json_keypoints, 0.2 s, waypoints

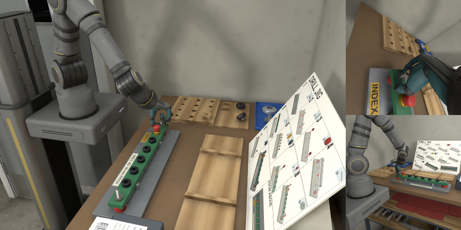R 398 -23 54, 0 0 -100, 67 74 0, 10, tips 15 23 91, 15 53 91, 6 38 54. Base. Camera 666 -793 534, -25 84 -48, 96 26 -4
{"arm": {"points": [398.6, -23.8, 174.2, 388.5, -34.4, 54.1, 408.3, -12.3, 54.2], "thumb": [15.3, 22.7, 91.4], "index": [15.3, 52.5, 91.4], "middle": [5.6, 37.5, 54.0]}, "base": [0.0, 0.0, 0.000]}

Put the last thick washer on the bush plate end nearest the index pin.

{"arm": {"points": [399.0, -23.8, 171.5, 392.1, -31.0, 51.5, 405.4, -16.2, 51.5], "thumb": [15.3, 26.4, 89.7], "index": [16.0, 48.2, 89.4]}, "base": [-0.1, 0.1, 0.000]}
